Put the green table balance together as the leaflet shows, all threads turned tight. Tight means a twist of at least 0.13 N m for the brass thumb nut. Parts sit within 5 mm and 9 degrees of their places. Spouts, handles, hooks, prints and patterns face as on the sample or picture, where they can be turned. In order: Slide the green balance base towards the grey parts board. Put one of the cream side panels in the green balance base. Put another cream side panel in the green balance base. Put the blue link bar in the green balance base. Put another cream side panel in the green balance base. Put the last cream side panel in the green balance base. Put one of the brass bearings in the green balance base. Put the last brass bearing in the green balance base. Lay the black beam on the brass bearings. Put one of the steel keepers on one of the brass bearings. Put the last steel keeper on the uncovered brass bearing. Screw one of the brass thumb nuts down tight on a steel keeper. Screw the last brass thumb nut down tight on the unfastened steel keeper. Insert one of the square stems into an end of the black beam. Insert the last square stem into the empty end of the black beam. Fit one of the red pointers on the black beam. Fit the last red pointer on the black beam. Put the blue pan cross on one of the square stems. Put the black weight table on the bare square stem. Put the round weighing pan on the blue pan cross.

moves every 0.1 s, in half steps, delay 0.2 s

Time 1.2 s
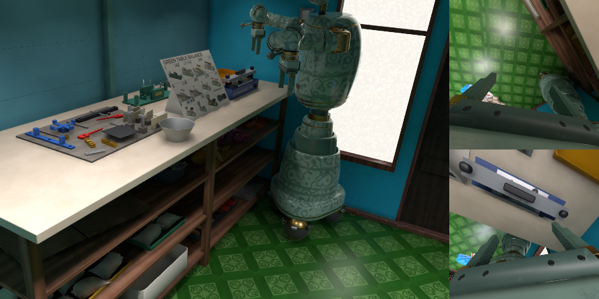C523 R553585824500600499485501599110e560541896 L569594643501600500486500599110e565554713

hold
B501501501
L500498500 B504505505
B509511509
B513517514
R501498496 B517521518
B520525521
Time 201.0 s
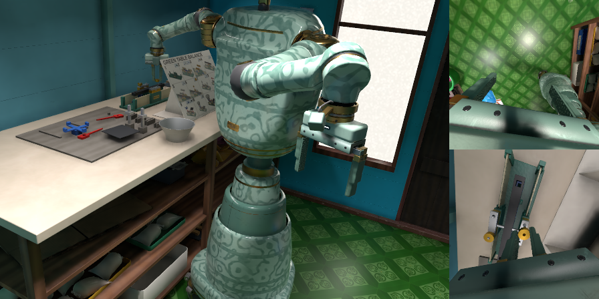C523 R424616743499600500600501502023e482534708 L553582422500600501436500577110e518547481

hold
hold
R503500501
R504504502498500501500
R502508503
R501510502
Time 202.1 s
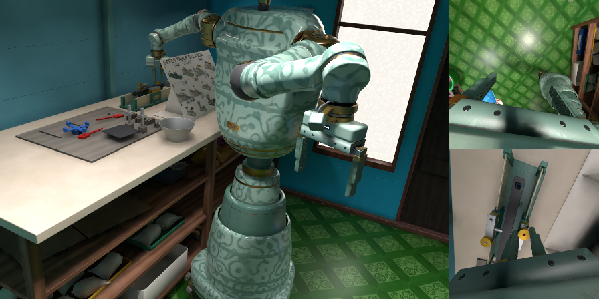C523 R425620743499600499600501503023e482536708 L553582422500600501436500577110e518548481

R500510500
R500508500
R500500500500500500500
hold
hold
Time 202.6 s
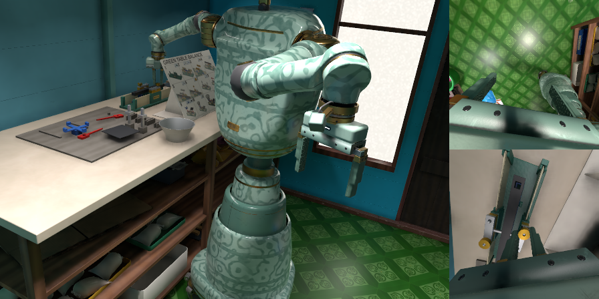C523 R425621743498600499600502503023e481538708 L553582422500600501436500577110e518548481

hold
hold
hold
R503500501500546500500
R503500501500590500500
R503500501500610500500e504502500
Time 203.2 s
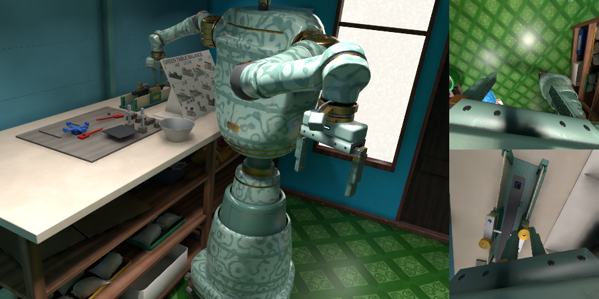C523 R425621743498600499600502503023e482538708 L553582422500600501436500577110e518548481

R502500499500612500500
R502500499500612500500
R503500498500612500500e505504501
R503500498500614500500
R503500498500612500500
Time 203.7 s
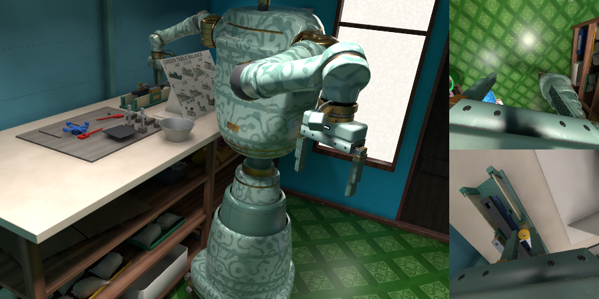C523 R425621743498600499571500429023e482537708 L553582422500600501436500577110e518548481

R502500496500612500500
R502500496500612500500e507506500
R502500496500612500500
R502500496500612500500
R502500496500614500500
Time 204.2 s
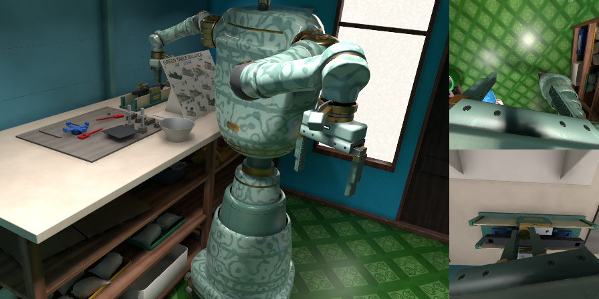C523 R425621743498600499477498403023e482538709 L553582422500600501436500577110e518548481

R501500497500612500500e503506501
R500500496500612500500
R500500496500614500500
R500500496500612500500e498504501
R500500496498612501500
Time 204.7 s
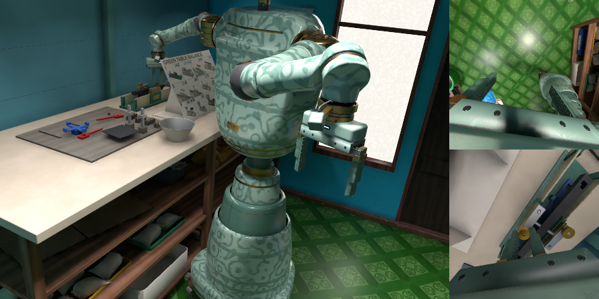C523 R425621743498600499403498478023e483539709 L553582422500600500436500577110e518547481

R498500497498612501500e504512500
R499500498498612501500
R499500498498612501500
R499500498500612500500
R499500498501612502500e505508501
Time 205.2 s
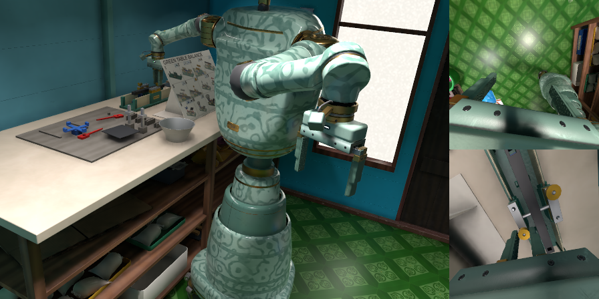C523 R425621743499600499429500571023e483541709 L553582422500600500436500577110e518547481

R499500498499612503500
R499500498501614502500
R500500500501604502500
R499500498500566500500
R499500498500526500500
